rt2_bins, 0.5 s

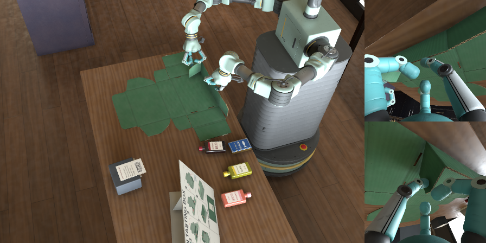R 566 -128 68, 6 37 -93, -6 93 37, 10, tips 0 -1 147, 16 10 108, -16 9 108. L 510 78 97, 8 -25 -97, -1 97 -25, 11, tips 0 -2 146, 17 -10 108, -16 -10 108. Base. Camera 1092 1308 1586, -19 -58 -80, -95 30 1

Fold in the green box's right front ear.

0 100 152 128 128 154 128 237 128 128 128 128 128 128 128 128 128 128 128 128 128 128 128 213 128 129 128 128 128 128 128 128 128 128 128 128
